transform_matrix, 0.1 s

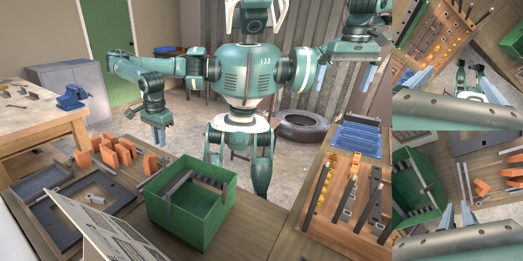R 381 -297 199, -2 1 -100, -51 -86 0, 17. L 339 241 395, 0 0 -100, 0 -100 0, 110. Base. Camera 972 -78 574, -87 -14 -48, -14 99 -2
right matrix: 0.860 -0.510 -0.017 0.381 -0.510 -0.860 0.014 -0.297 -0.022 -0.004 -1.000 0.199; gripper: 0.017
left matrix: 1.000 0.000 -0.001 0.339 0.000 -1.000 -0.001 0.241 -0.001 0.001 -1.000 0.395; gripper: 0.110
base: 0.000 0.000 0.000

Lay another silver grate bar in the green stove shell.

right matrix: 0.854 -0.521 -0.005 0.361 -0.521 -0.854 0.005 -0.308 -0.007 -0.002 -1.000 0.150
left matrix: 1.000 0.000 0.000 0.340 0.000 -1.000 0.000 0.241 0.000 0.000 -1.000 0.395
